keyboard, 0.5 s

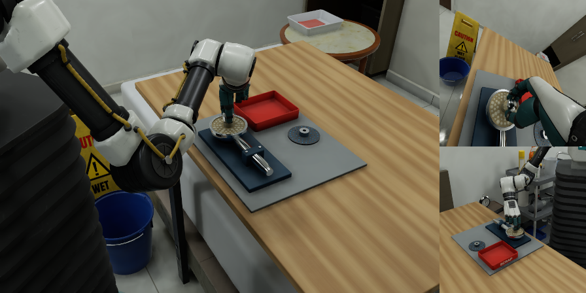R 12 603 948, 1 100 0, -5 0 100, 21, tips 14 28 124, 25 65 126, 6 65 125, -10 42 56, -22 42 51. Base. Camera 696, -1 60 80, 100 2 0

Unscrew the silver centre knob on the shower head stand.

> w1 q58 x15 thumb -1 -3 1 index 0 2 0 middle 0 1 1
